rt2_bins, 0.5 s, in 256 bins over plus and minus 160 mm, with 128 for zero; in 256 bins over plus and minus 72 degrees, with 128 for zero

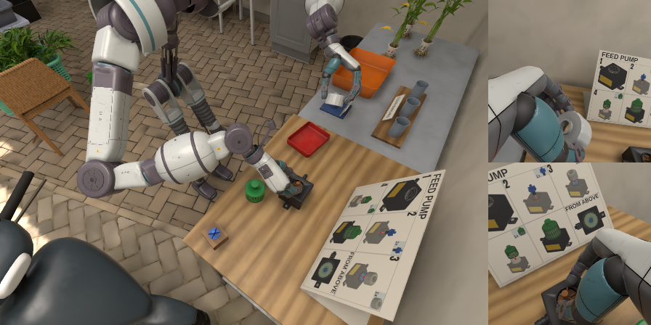R 702 -199 954, 39 55 -74, 74 -67 -10, 16, tips 22 32 153, 23 82 155, 9 54 93. L 677 92 1103, 17 -64 -75, -97 -26 0, 50, tips 22 -21 153, 30 -92 155, 6 -91 155. Base. Camera 820 -619 1674, -35 44 -82, 81 58 -3

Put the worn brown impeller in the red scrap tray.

0 131 132 122 128 128 128 242 128 132 128 129 125 128 128 128 128 128 128 128 128 128 128 181 128 128 128 128 128 128 128 128 128 128 128 128
